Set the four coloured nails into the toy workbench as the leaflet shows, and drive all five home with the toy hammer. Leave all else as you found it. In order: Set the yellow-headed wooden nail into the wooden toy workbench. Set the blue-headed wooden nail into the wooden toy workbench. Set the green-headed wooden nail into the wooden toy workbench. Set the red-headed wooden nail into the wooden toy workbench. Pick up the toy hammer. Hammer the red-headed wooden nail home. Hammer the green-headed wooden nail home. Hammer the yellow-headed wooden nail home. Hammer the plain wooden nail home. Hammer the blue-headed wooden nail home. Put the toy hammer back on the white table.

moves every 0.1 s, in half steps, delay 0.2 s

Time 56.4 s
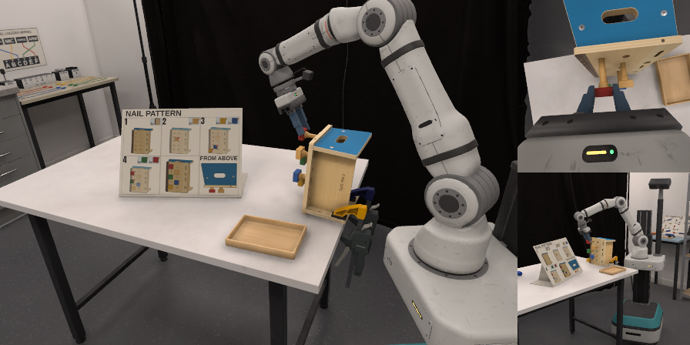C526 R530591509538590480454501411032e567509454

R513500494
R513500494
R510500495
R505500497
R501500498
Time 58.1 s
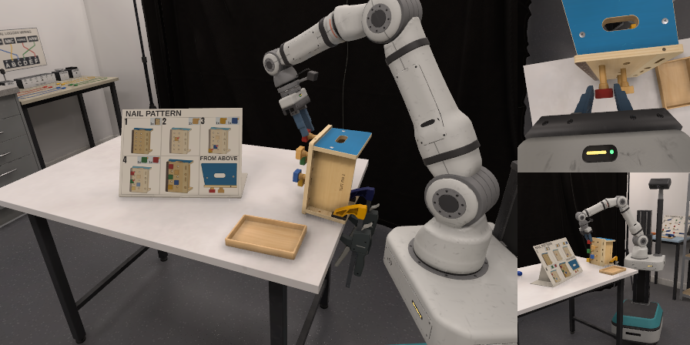C526 R532591508538590481454500411037e567508453

R463464568485448531500
R481460576484428543500
R499464573485418550500
R513466570492412550500
R518466567496410549500
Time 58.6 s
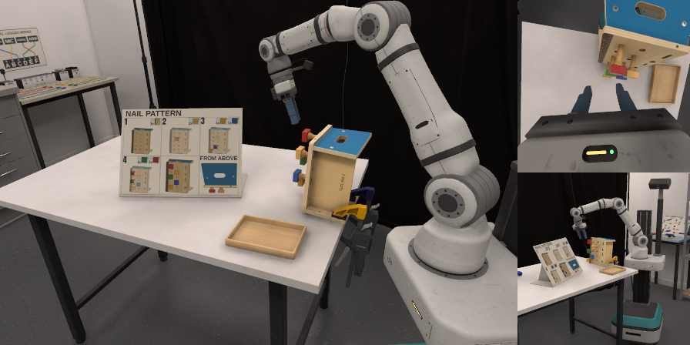C526 R524582525519597483505482402045e568512460

R516468565503408547500
R518468565509408547500
R518466565514408545500
R518466567521410543500
R517468563527414541500
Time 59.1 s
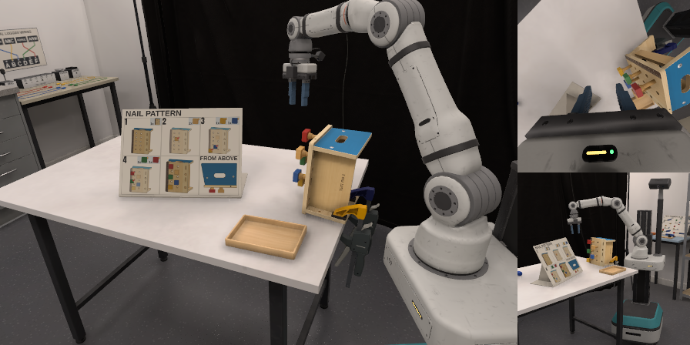C526 R528574541489599489576501435045e577511465

R515468556526422536500
R510478539521446526500
R505490523512470515500
R503494509508486507500
R503496505505492504500
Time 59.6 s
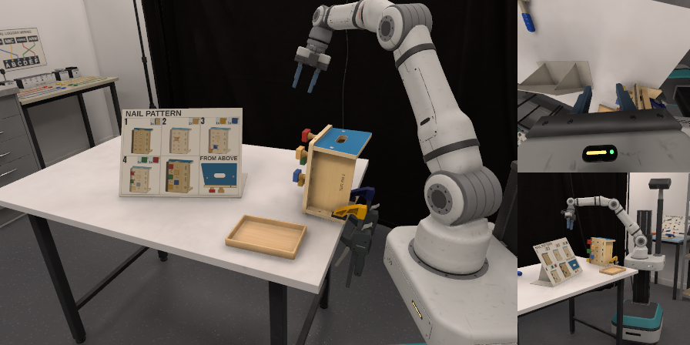C526 R531567556464593493593536499045e583514472

hold
hold
R499500502
hold
R500500500
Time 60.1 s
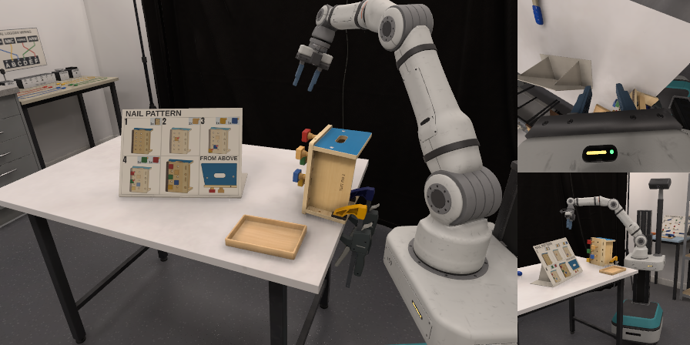C526 R532566557463592493593538503045e583514472

hold
hold
B499500503
B496500508
B493500515
B490500525
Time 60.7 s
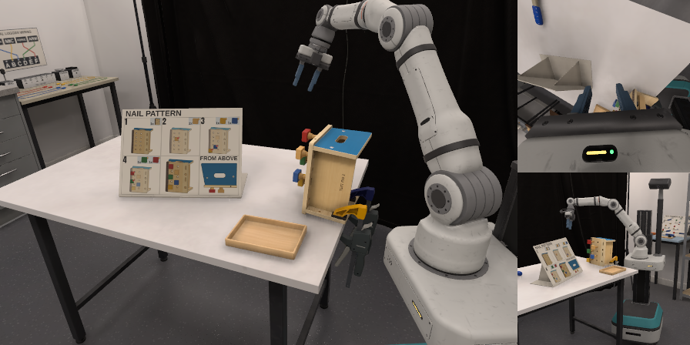C526 R532566556463593493593538503045e584514472

R498500499500498500500 B486500533
B483500541
B481500548
B478499557
R499500497 B474498565
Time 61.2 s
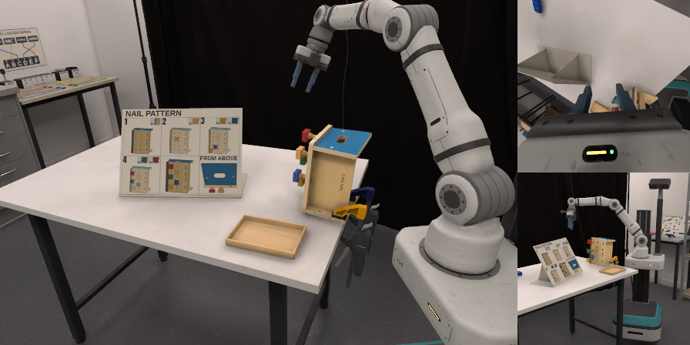C526 R528566550463592490592538511045e586514470

B472499571
R499498497 B470498579
B468497587
R498500499 B466496594
B465496599
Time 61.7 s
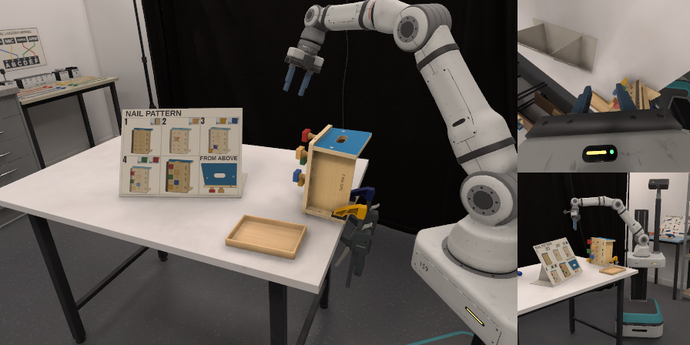C526 R520566534466593484589538527045e592514465

B463495604
B461493606
B459493608
B459493609
B458492610
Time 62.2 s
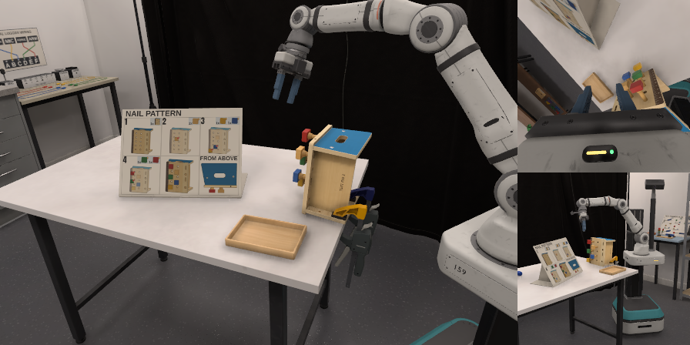C526 R511566502472592474576538553045e599514459

B455489610
B456492605
B457492605
B453488601
B456492593
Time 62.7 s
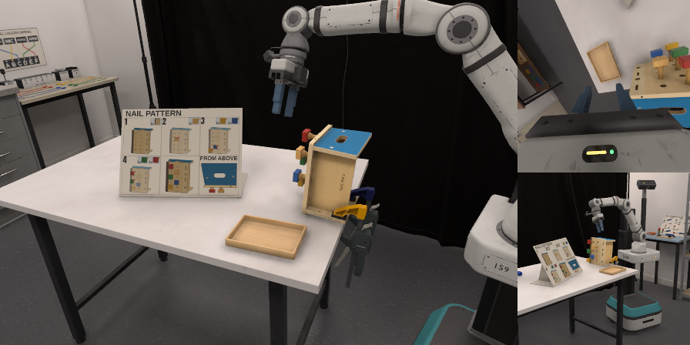C526 R511566461483593466552537577045e609514453

B458494593
B454489591
B456492588
B461497584
R505496485 B460492586
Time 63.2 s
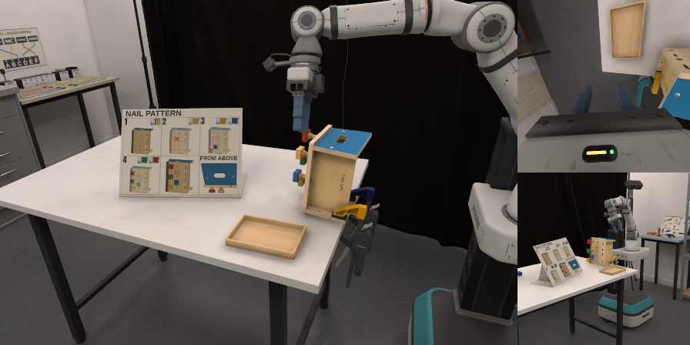C526 R526566431495592462526538589045e621514454

B460491582
B463496576
B463493578
B461491576
B466496566
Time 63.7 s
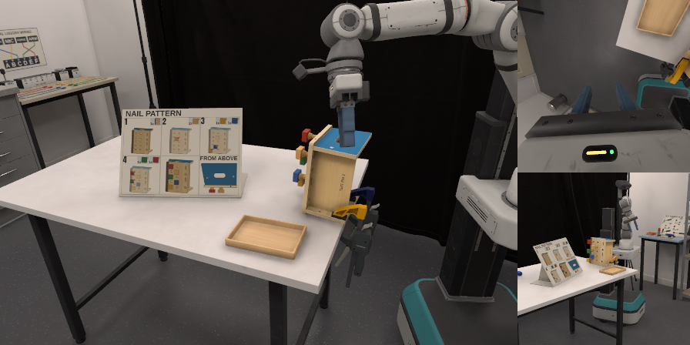C526 R544566407505593463500537593045e630514456

B468495568
R497500501 B468492564
B472496557
B475495552
B476493544
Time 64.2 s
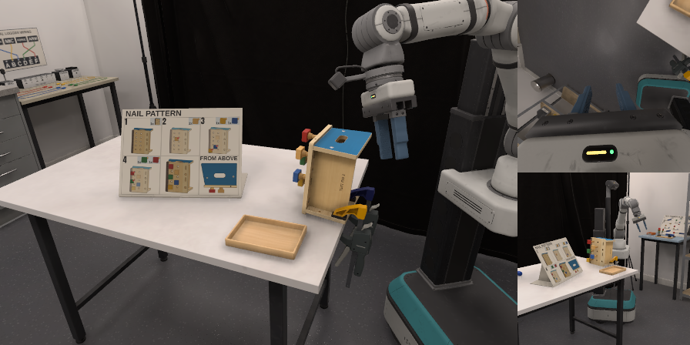C526 R564566394514592464480538590045e638514460

R490504505 B480495538
B483494533
R500500500 B484493525
R494502504 B487494519
B489494516
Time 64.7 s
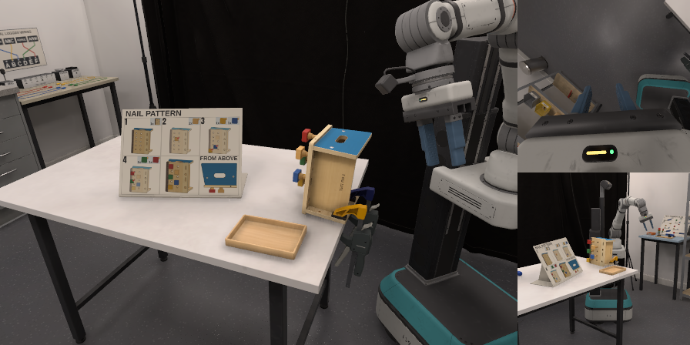C526 R579566388519593467467538586045e642514463

R500500500 B493494512
B496494506
hold
hold
hold
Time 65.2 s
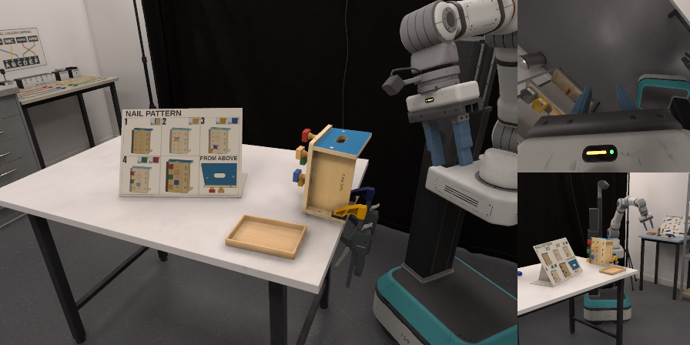C526 R581566387519593467465538586045e642514465

B500500500
B497500501
B493500502
B488500503
B483500503
B479501502
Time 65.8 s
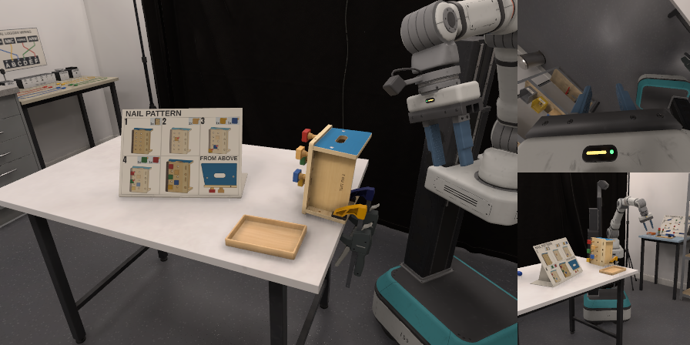C526 R581566389520593468464537585045e641514467

B475501502
B470501504
B466501506
B463502508
B459502511
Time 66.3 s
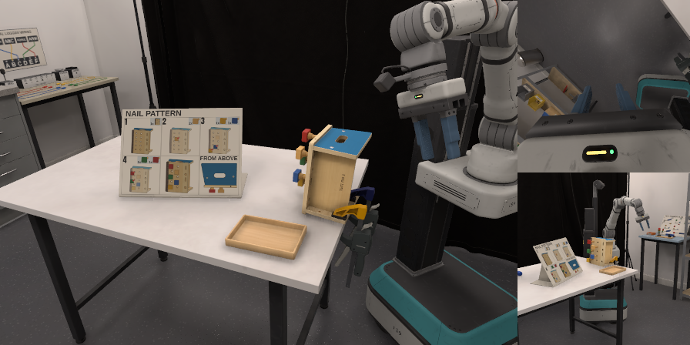C526 R578566400520593468462538584045e637514480

B455501515
B452501517
B450501518
B447501520
R500500500 B445501521
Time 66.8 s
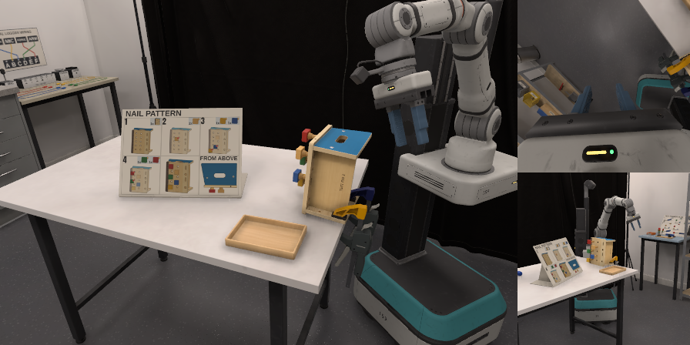C526 R572566417521593469460538583045e628514500

B444500523
B442500525
B441499525
B440499526
B440499525
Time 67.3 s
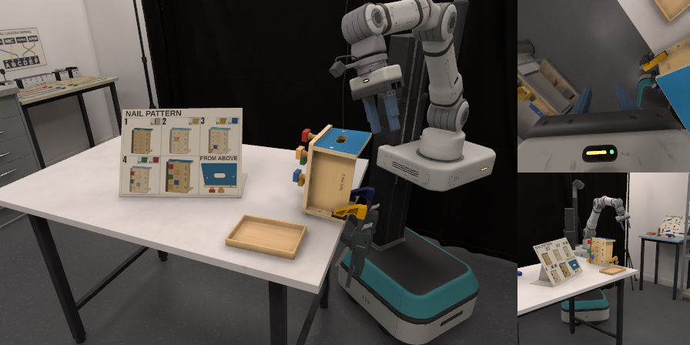C526 R565566439523593470456538581045e617514526

B440498525
B440498526
B440497525
B442497523
B444497521
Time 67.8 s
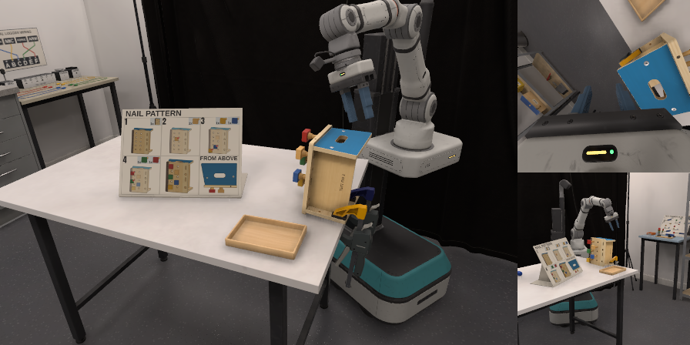C526 R558566462525593471450538578045e604514551

B446497519
B448496517
R497500501 B451497516
R500500500 B454497512
B457497509
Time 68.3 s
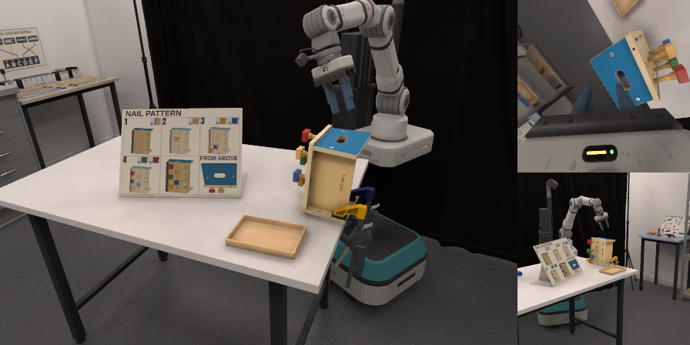C526 R551566483527592473445538574045e592514573

B460497506
B463497504
B467497502
B472497500
B476497498
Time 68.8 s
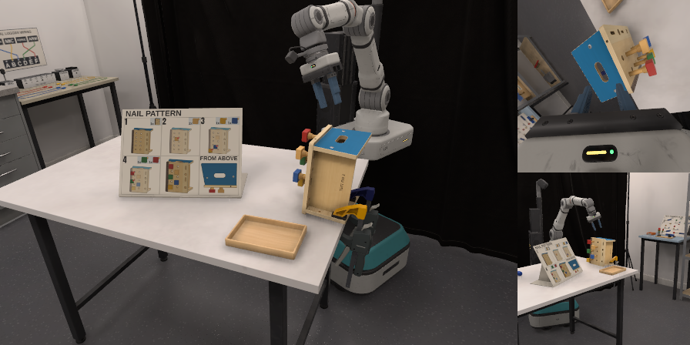C526 R546566496528592474441538572045e582514589

B481497496
B486497494
B490497495
B495497495
hold
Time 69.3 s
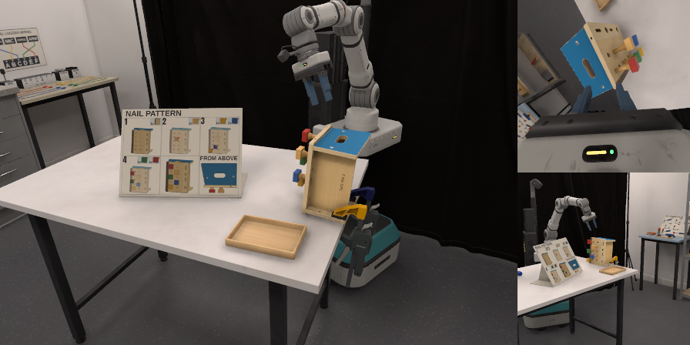C526 R542566503528593475440538571045e577514596

hold
hold
hold
R484506516501498503495 B500500500
R465514535502496507500
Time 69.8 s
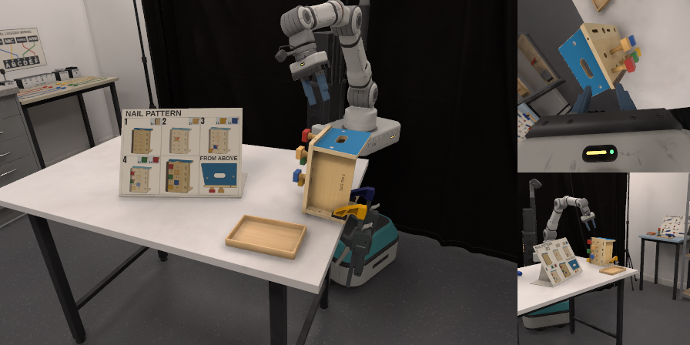C526 R541566504528593475440538571045e576514597

R442522561501492509500
R426530576503490511500
R416534586504488514500
R415532590506488515500
R418532588506488515500
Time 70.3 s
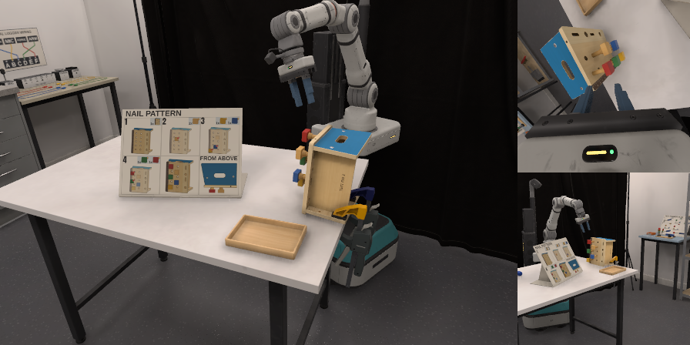C526 R527572518523595478433532567040e573512604

R414534587506488515500
R413534589506488515500
R416534588508488515500
R416534588508488513500
R415534585506488513500
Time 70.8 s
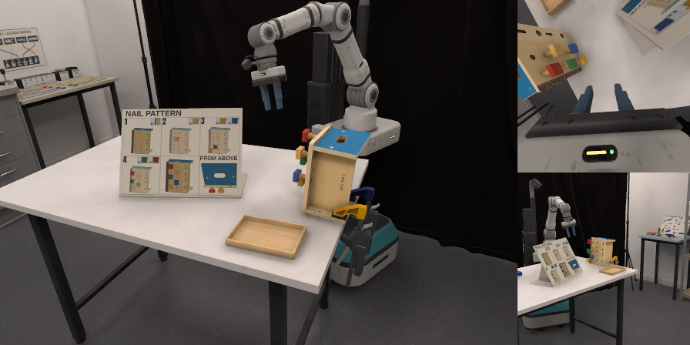C526 R501582544511598485422518559040e566511612

R414534587506490515500
R416532588508490515500
R416534588508488513500
R415536585508488513500
R416534586508488513500
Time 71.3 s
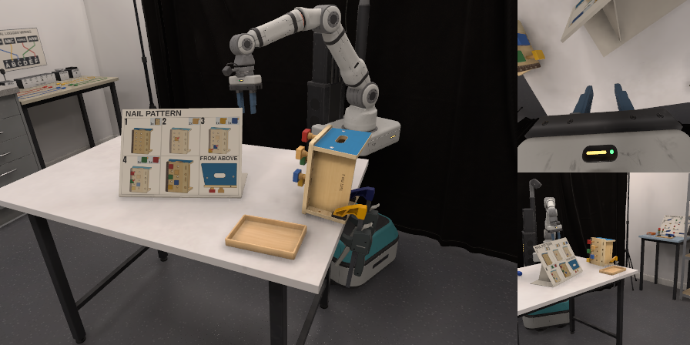C526 R480590565501600490415506552040e557514618

R416532586508488513500
R414532587508488513500
R414534587509488511500
R415536585509488511500
R415540583508488513500
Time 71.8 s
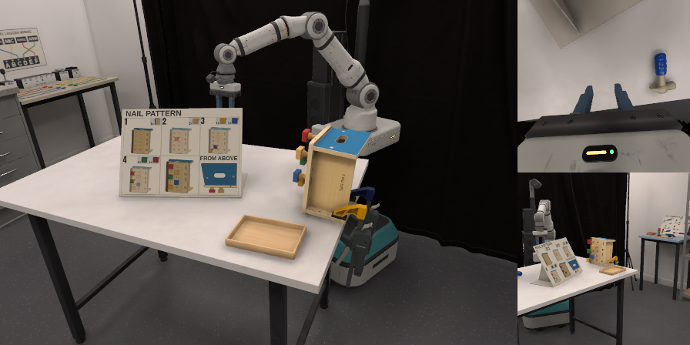C526 R456599588491600497409493541040e545521624

R417542584508490513500
R418544582509490511500
R417552578509490509500
R421560573509490509500
R429568561508492509500
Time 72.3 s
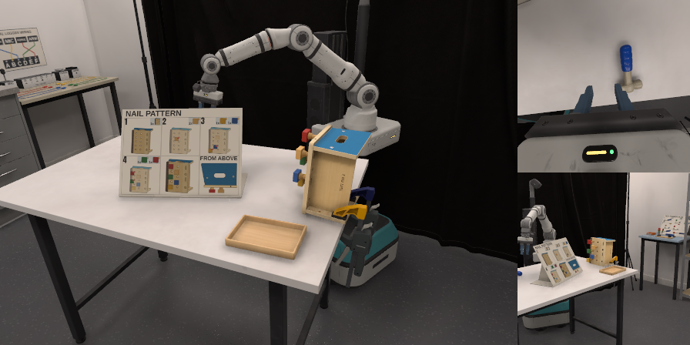C526 R431612612481598503407480530040e532535631

R440570547506494508500
R461556527
R482534511
R494516500
R496510499
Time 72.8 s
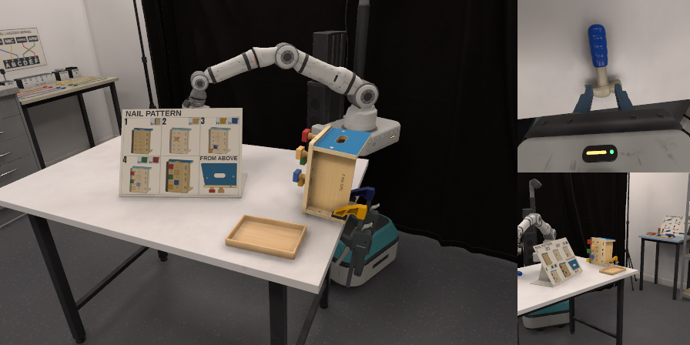C526 R418628623476597506406475524040e522549634

R498506499
hold
hold
hold
hold
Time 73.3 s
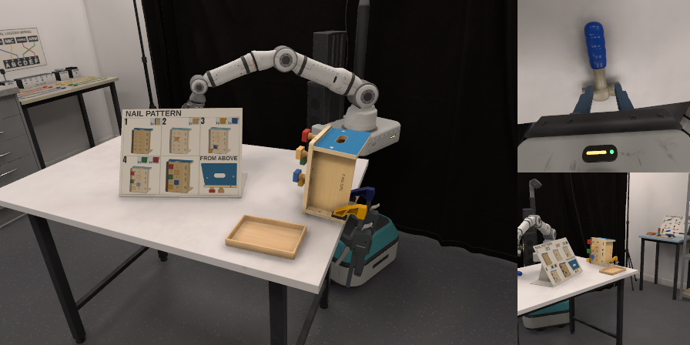C526 R417629623475597506406474524040e522550634

hold
hold
R501500498
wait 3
R503504492500498500500
R503510484500496500500
R503512486
R501516492
R496524499
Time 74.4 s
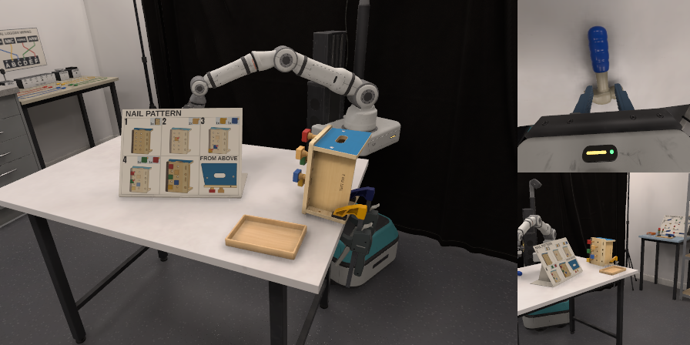C526 R418631621475597506406474523040e522550633

R491532501
R491536503
R491532503
R493524502
R496516501
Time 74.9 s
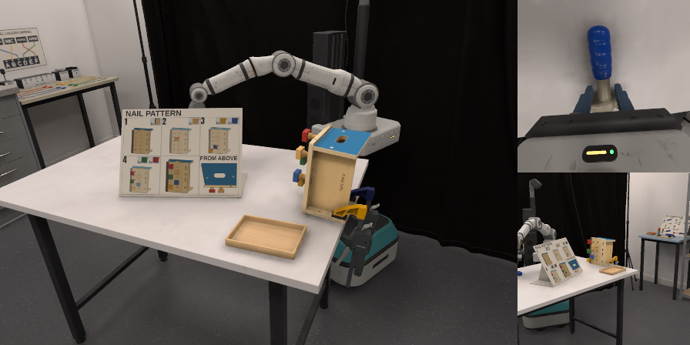C526 R416639621475597506406475523040e519556633

hold
R500502500
R500500500499498502470
hold
R500498500502500501500
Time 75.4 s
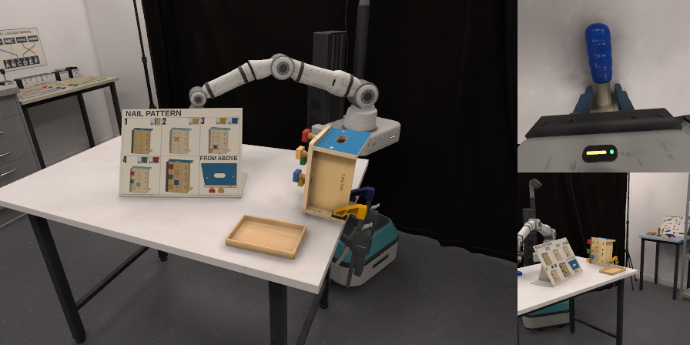C526 R415641621475597506406474522040e519558633

hold
hold
hold
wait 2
R503478499
R506450496498504499500
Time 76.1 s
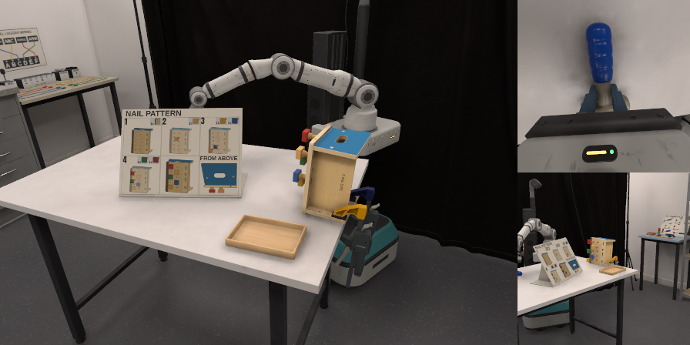C526 R415641621474596506406474522025e519557633

R522420484494518500500
R544406468487536500500
R569412451482556498500
R585428440478570497500
R594442432476576496500
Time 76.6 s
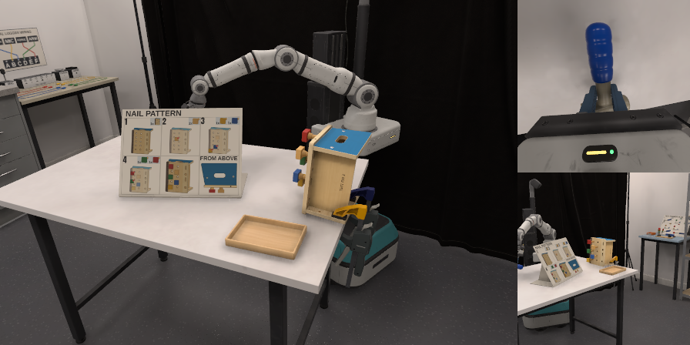C526 R424622615476597504415477548025e527541631

R597450429477580494500
R600456428477582492500
R601460426477584492500
R601460426477586492500
R601462426478586490500
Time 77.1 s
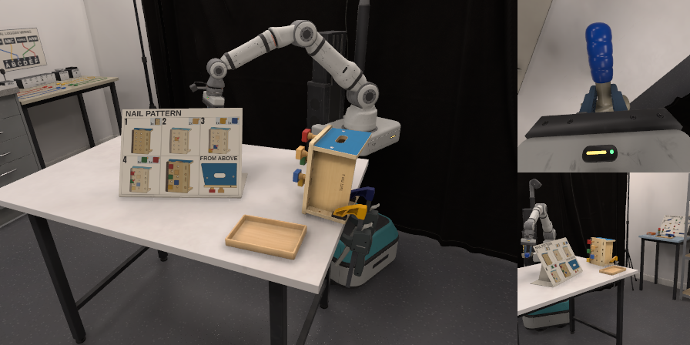C526 R448610598481598500463493593025e545521626

R601466426480586489500
R601466424481586487500
R600466422481586487500
R598466421484586486500
R597466419484586484500
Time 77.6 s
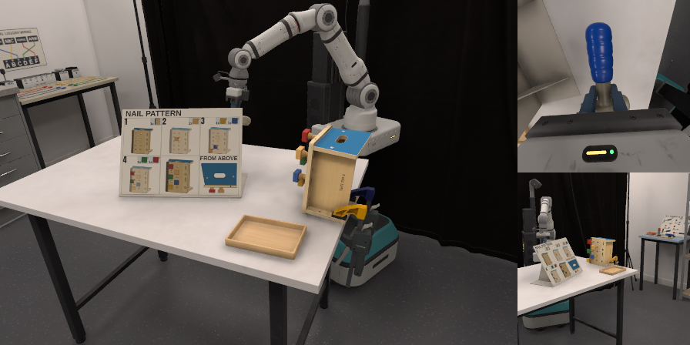C526 R475600579487599494542511590025e563509623

R594470415487588481500
R587474409490590480500
R580480400493590477500
R568488390497590472500
R558496384502588469500
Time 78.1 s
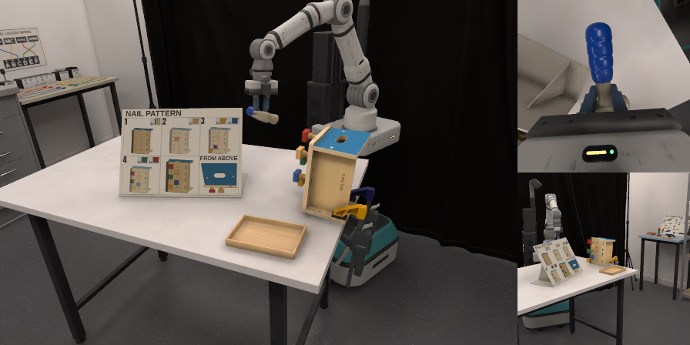C526 R501592557496599490596506528025e573506617

R549508386506578470500
R542512398507564473500
R532510430504540482500
R522504465501518492500
R515500486501506498500
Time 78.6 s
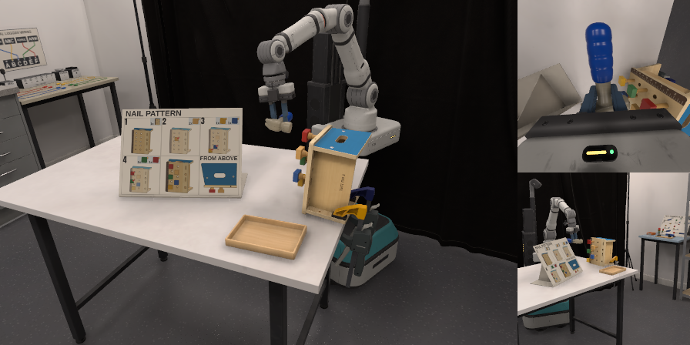C526 R515592529515598491590483460025e568515601

R509500492501502498500
R504502495
hold
hold
hold
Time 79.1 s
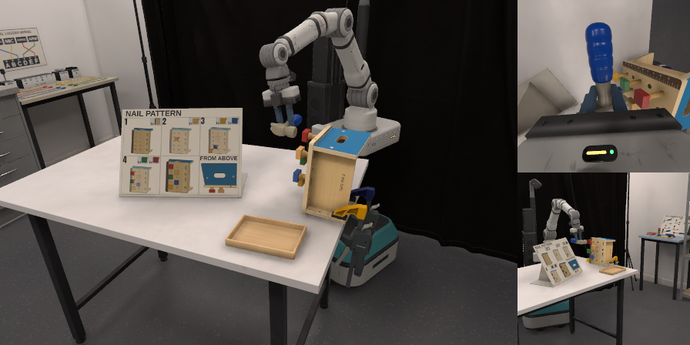C526 R518593525517598491587481455025e569516600

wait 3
R539504477
R573508457502500501500
R560504465
R518500489
R480498510
R467498516
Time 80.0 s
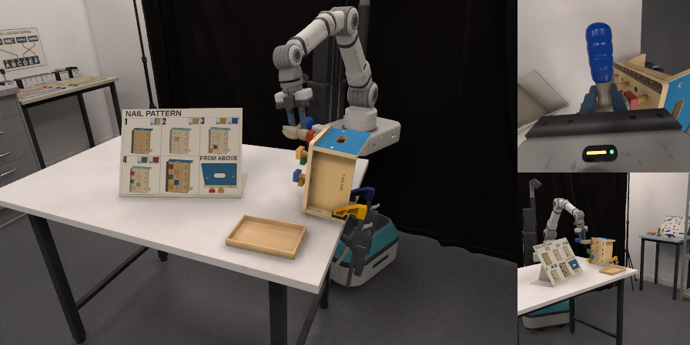C526 R528593520516598492587482455025e573515598

R505502497
R554504472
R554504472
R515502492
R464500520
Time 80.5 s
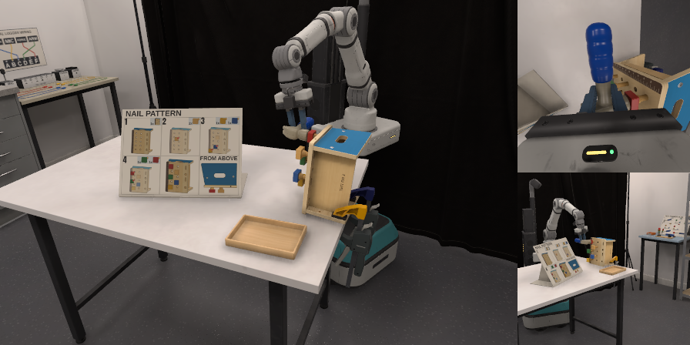C526 R532594518516598492588482455025e575514597

R428508539
R430548538
R459588522
R484590509
R497566503
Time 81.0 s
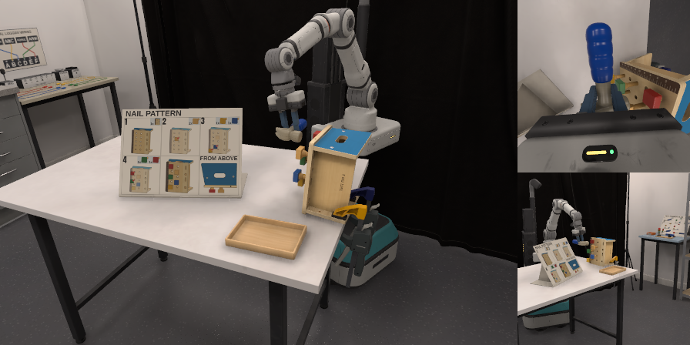C526 R520604524517598492587481455025e568518597

R530536485
R559516467
R549502474500500500500
R515498492
R482498511
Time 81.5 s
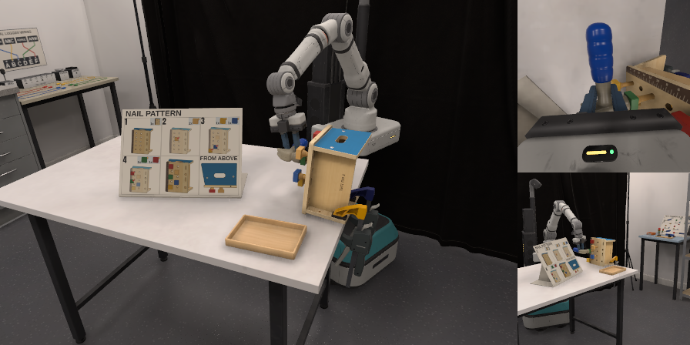C526 R527614521516598492587482455025e570519594

R469496517
R506500496
R553504469
R554502472
R516500495
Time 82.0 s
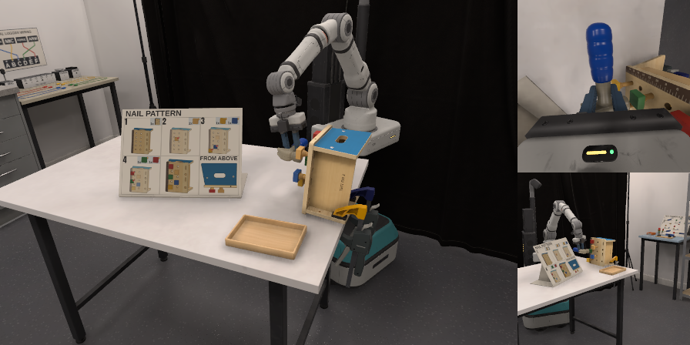C526 R527614521517598491587481455025e570519594

R466500518
R431508536
R433548537
R459586522
R482588509
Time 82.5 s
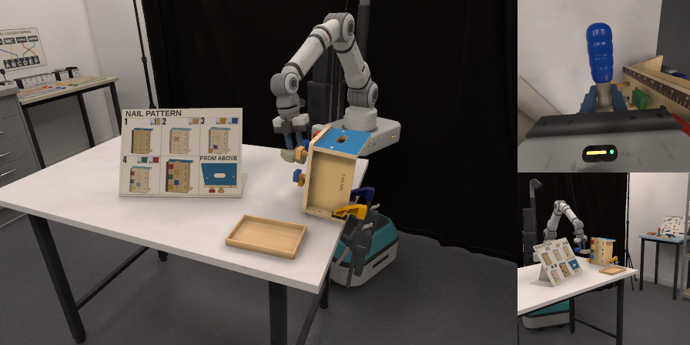C526 R521616523517598491587481455025e565522594

R497564503
R530534485
R559514467
R546502475
R515500492
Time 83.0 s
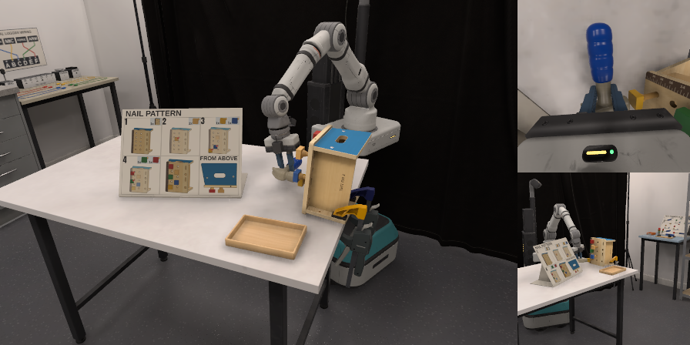C526 R524633522517598492587482455026e564526590

R482498511
R469496517
R505498497
R552504471
R552504471
